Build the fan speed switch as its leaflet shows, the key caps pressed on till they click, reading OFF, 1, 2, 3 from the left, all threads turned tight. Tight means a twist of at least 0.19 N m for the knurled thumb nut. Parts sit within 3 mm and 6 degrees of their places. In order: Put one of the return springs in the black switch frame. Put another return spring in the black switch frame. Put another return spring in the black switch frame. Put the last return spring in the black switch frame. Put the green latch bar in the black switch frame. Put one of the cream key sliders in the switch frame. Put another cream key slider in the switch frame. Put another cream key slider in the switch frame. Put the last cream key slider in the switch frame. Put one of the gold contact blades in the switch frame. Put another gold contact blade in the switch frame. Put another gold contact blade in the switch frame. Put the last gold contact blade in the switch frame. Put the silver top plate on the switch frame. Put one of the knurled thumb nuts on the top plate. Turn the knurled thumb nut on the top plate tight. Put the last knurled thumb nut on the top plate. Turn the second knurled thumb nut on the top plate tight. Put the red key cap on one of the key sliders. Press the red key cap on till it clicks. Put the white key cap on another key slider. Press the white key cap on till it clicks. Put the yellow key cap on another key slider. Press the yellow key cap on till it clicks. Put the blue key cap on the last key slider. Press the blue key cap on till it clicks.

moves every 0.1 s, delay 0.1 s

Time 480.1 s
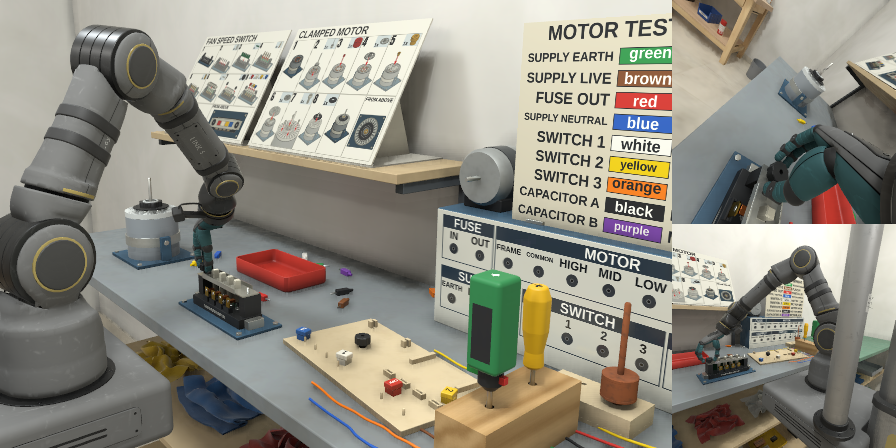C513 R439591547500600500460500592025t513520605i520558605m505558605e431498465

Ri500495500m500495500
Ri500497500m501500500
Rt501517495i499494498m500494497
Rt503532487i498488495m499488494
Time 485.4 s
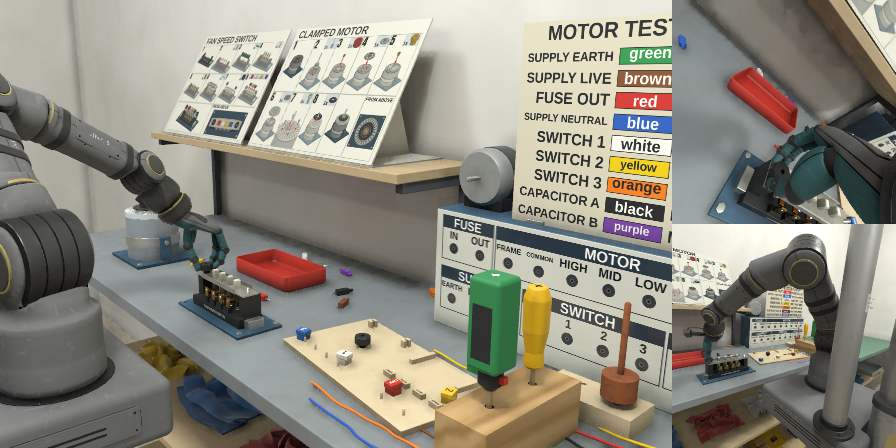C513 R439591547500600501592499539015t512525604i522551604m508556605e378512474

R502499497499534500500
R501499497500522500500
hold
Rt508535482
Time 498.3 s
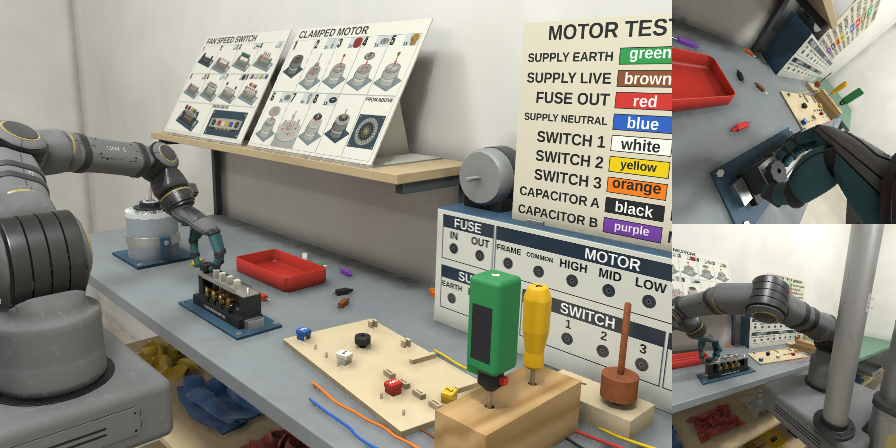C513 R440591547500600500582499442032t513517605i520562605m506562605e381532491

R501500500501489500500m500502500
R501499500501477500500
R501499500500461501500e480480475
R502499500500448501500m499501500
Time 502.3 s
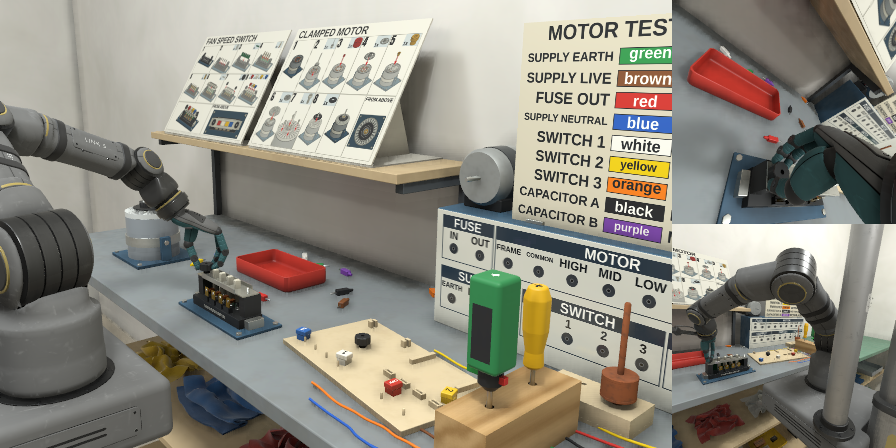C513 R439591548500600500600500510016t511525604i522551604m505556605e374519479

hold
hold
hold
R502499499500505500500t509536481
R502499499500510500500
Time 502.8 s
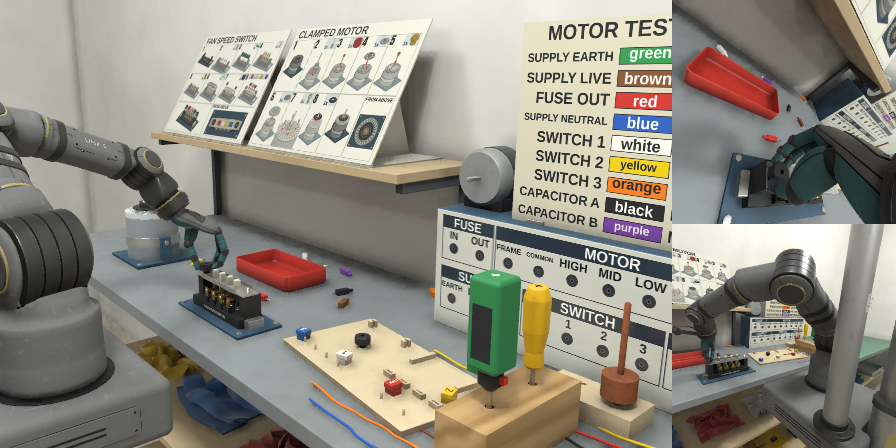C513 R439591548500600500600500508016t510525604i522551604m505556605e374520479

R502499499500514500500
R502499499500515500500t510537480
R502499499501512500500
hold
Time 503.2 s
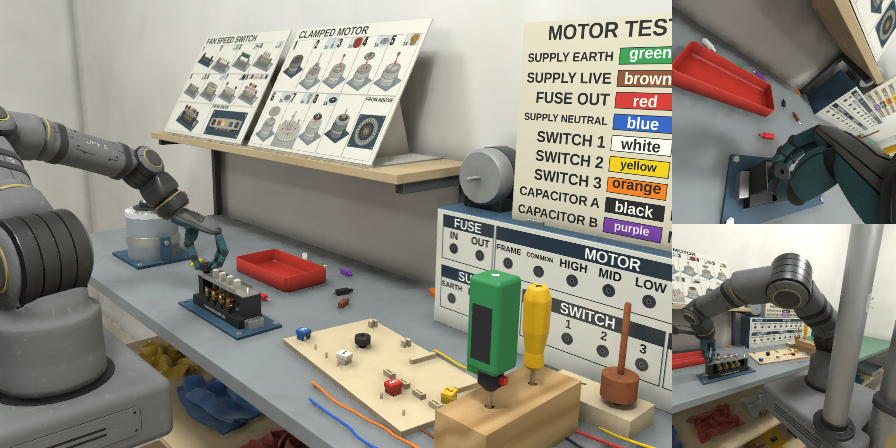C513 R439591548500600500600500497016t509525604i522551604m505556605e374522481

hold
Rt513537480
hold
hold
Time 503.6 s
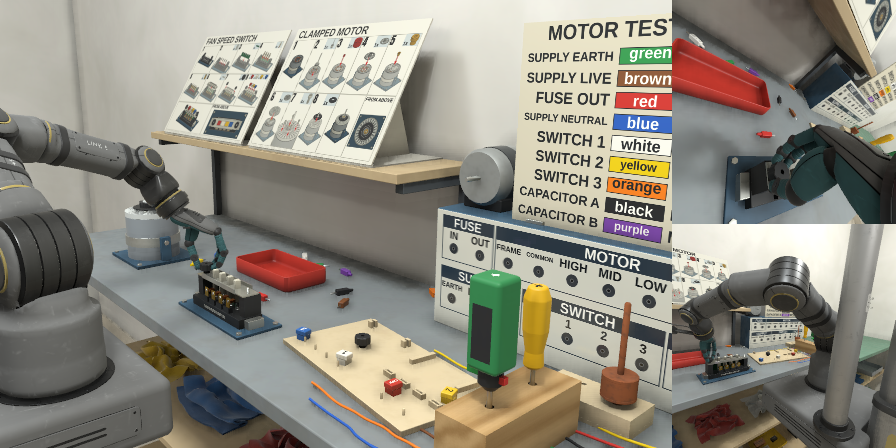C513 R439591548501600501600500491015t508525604i522551604m505556605e374523482

Rt508520493i497492497m499489495
Rt499500500i500499500m500499500
Rt500499500i500501500m500501500
Rt500499500i500502500m500501500
Rt501499500i500502500m500502500
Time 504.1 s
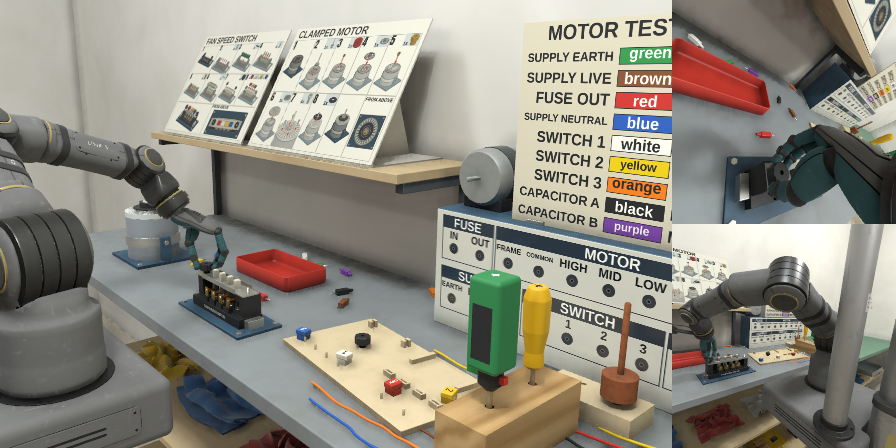C513 R440591548501600501600500490019t507522604i522552605m505557606e374523482

R501500500t501499500i500503500m500503500
Rt503493500i500508500m500506500
Rt504493500i499508501m500504500
Rt503496500i498505501m500501500
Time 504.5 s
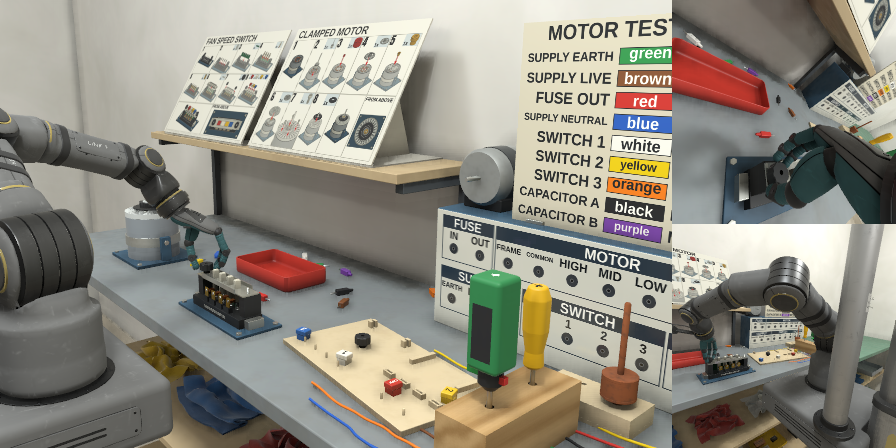C513 R440591548501600501600499490029t510518604i522558605m505562605e374524482

Rt502500500
Ri499500500
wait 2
R501495499
R502489499500499501500
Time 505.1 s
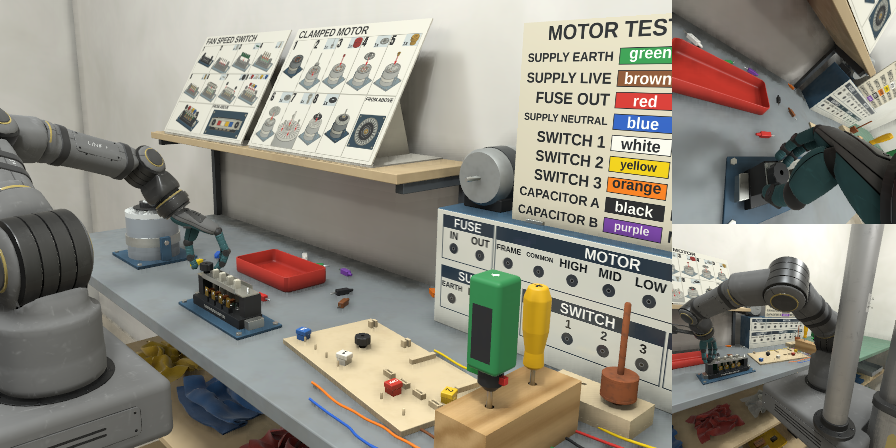C513 R440591548501600501600499490032t512516604i520561605m505562605e374524482

R506478498500498501500
R512468496500496500500
R520458493500493500500
R526453491500490500500e512475487
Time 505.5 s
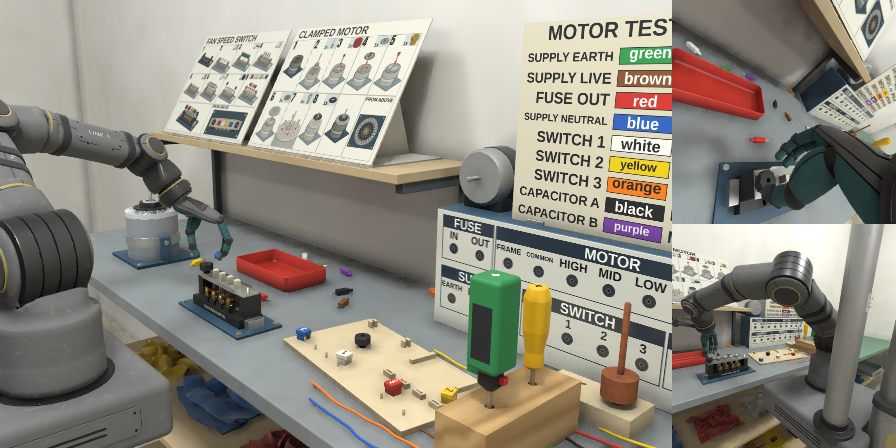C513 R442584547500600501600500493032t512516604i520561605m505562605e375521481

R531450489500488500500
R534451488499487500500
R535456488499487500500
R533464489500488500500
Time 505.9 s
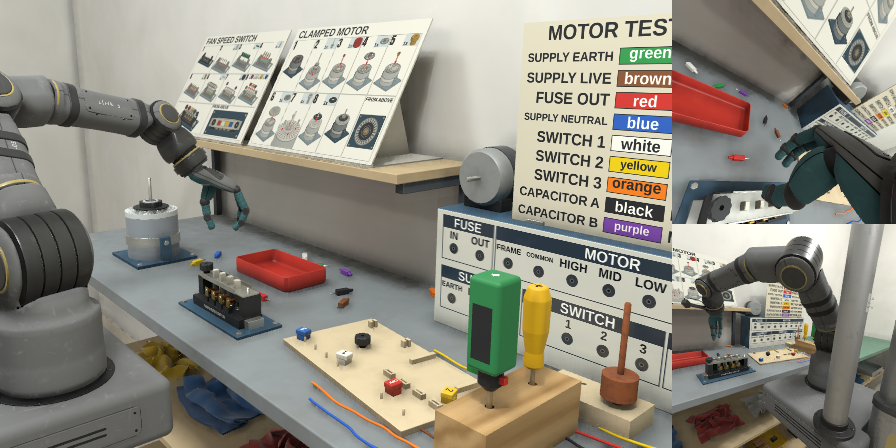C513 R451569544500600500600500506032t512516604i520561605m505562605e380512476

R527476491500490500500
R519488493500493500500
R511495496
hold
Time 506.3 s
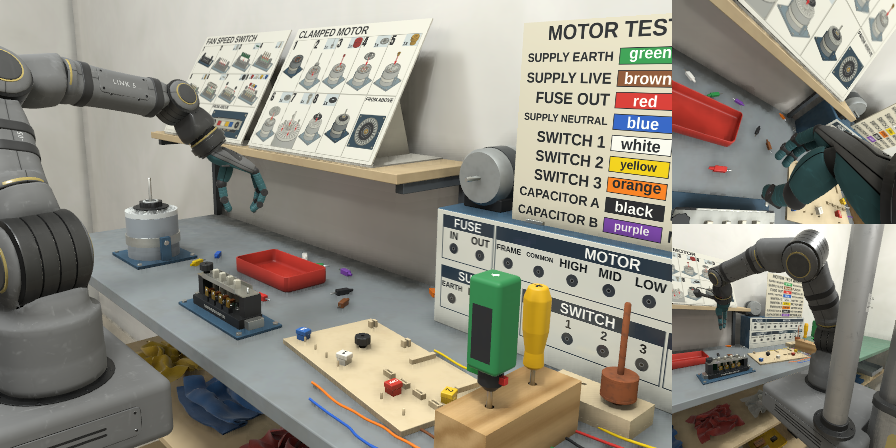C513 R459561541500600500599500516032t512516604i520561605m505562605e386506472

hold
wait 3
R501502499
R501508499e499508500
R501516499e499517500
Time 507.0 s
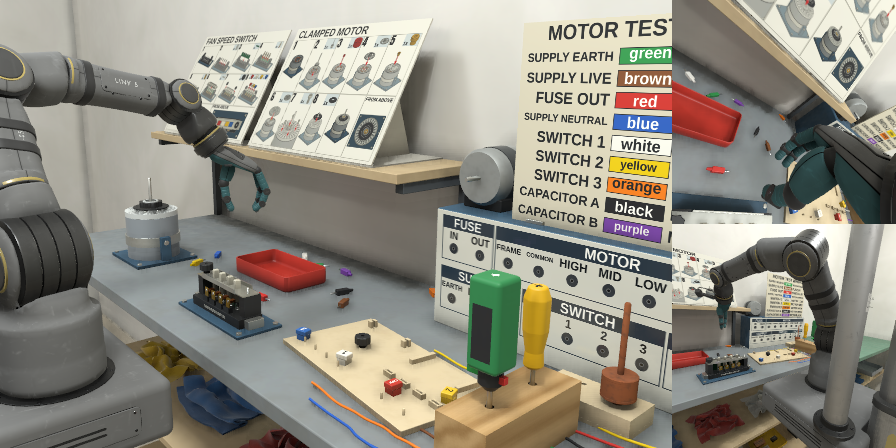C513 R459561541500600500599500517032t512516604i520561605m505562605e386505472

R501525500e500525500
R501532500e500529501
R501533500e500530501
R502532499e499530500
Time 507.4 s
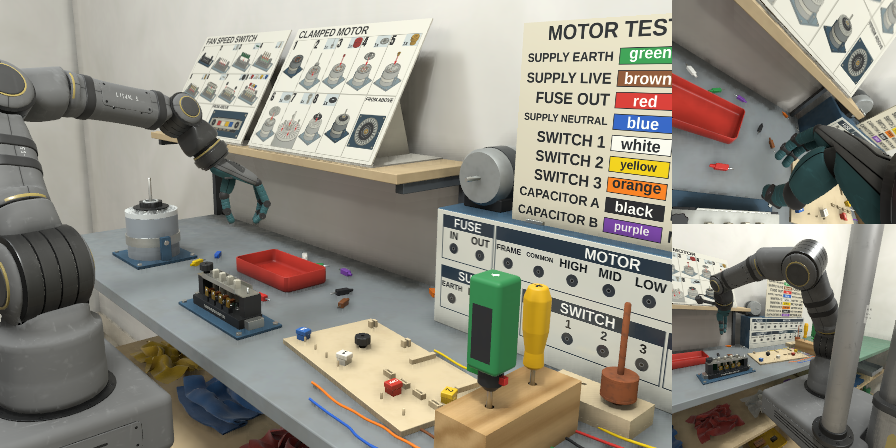C513 R459568541500600500599500517032t512516604i520561605m505562605e386511472

R501530499e500529500
R501528499e500529500
R501525500e500528499
R501520500e501526498
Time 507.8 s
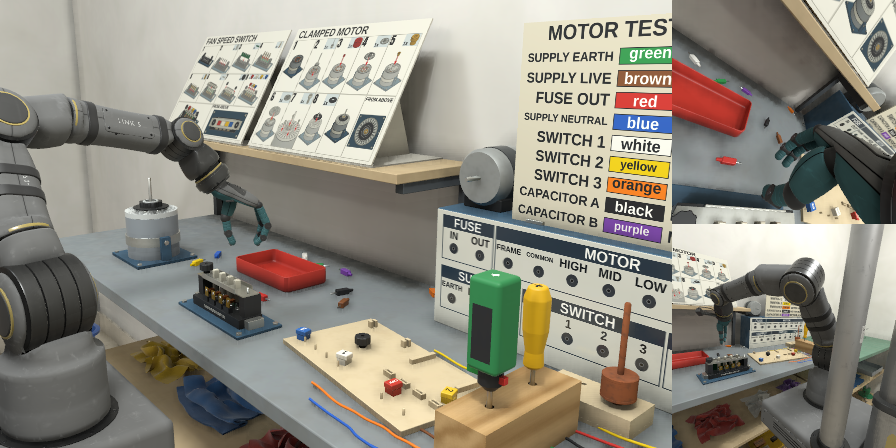C513 R459578541500600500599500517032t512516604i520561605m505562605e386521472

Re501517498
hold
hold
R501501499
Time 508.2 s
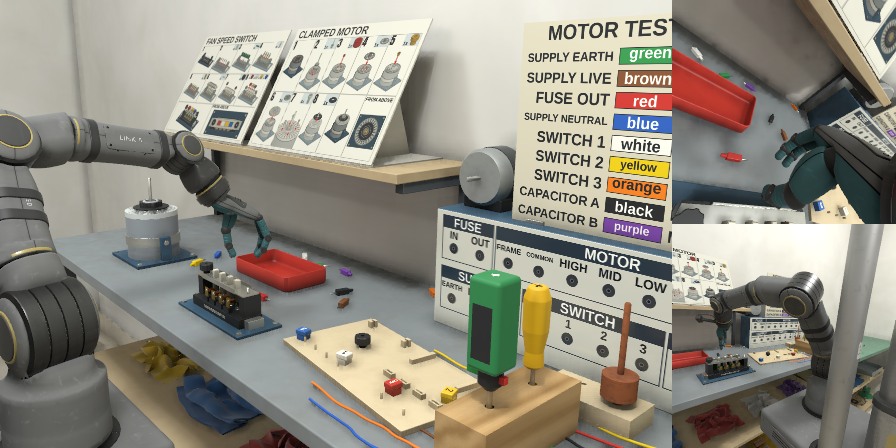C513 R459583541500600500599500517032t512516604i520561605m505562605e387527472

hold
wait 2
R505497495500499500500t501499500i500502500m500502500
R511495490
R523494479500497500500t500499500m500501500
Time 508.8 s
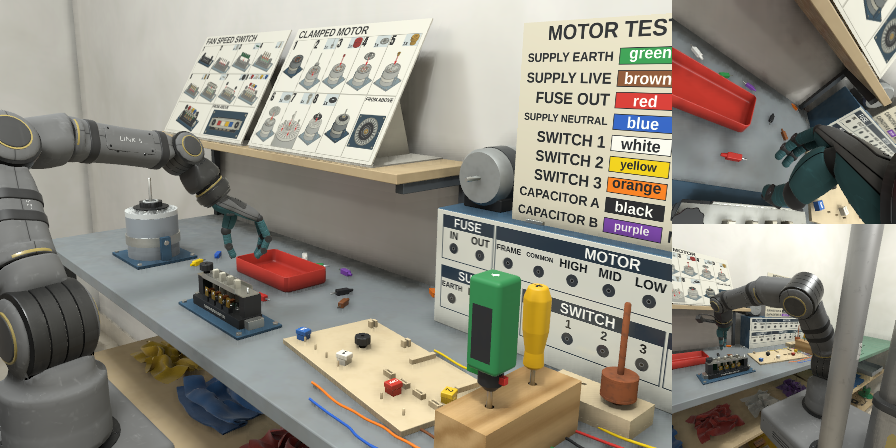C513 R460583541500600500599500517033t512516604i520562605m505562605e387527472

R535495470500495500500
R545500460500492500500
R552504455500491500500
R555509452500490500500
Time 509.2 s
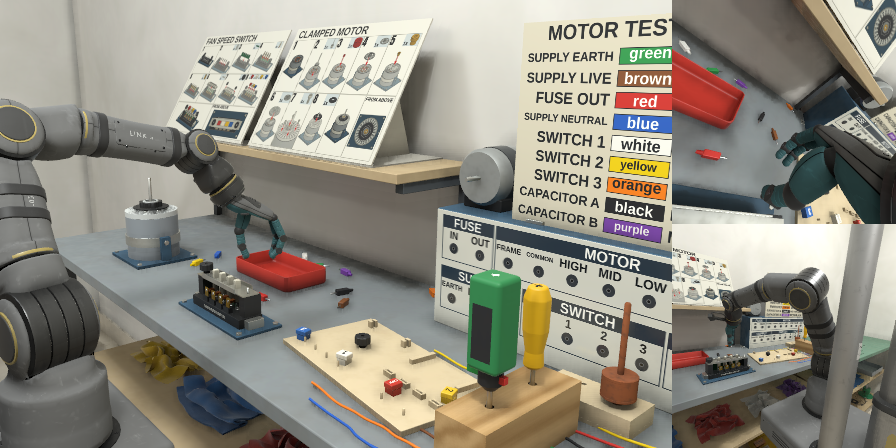C513 R469582533500600500598500522035t513516604i520563605m505563605e391523467

R556512451500490500500
R556515451500491500500
R555517451500491500500
R554518451500492500500
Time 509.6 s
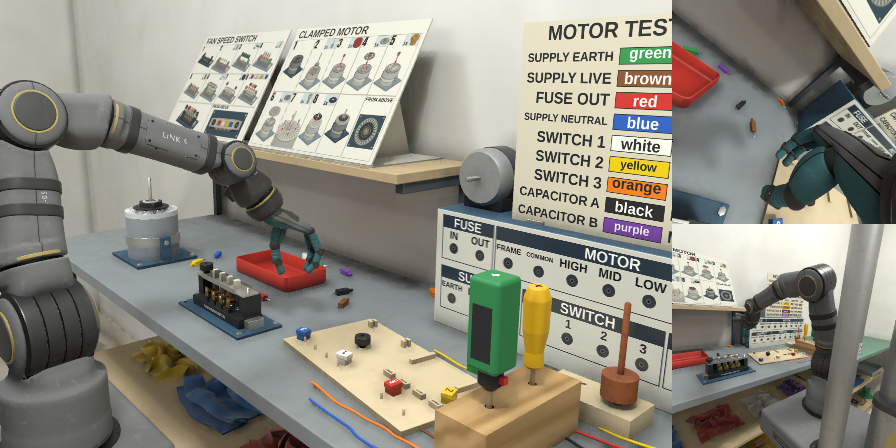C513 R486585518500600500595500532035t513516604i520563605m505563605e403516460

R553519451501492499500
R550519452501493499500
R545518454
R535515462500497499500
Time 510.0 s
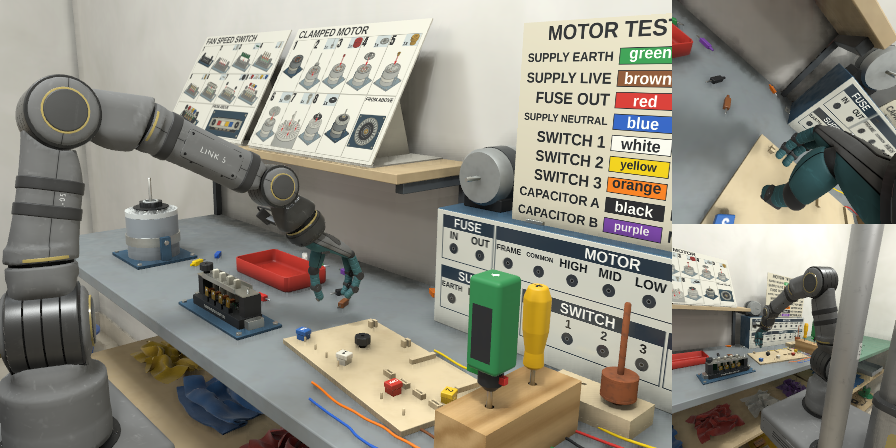C513 R502591503499600500591501541035t513516604i520563605m505563605e416514454

R525512472
R514508483
hold
hold
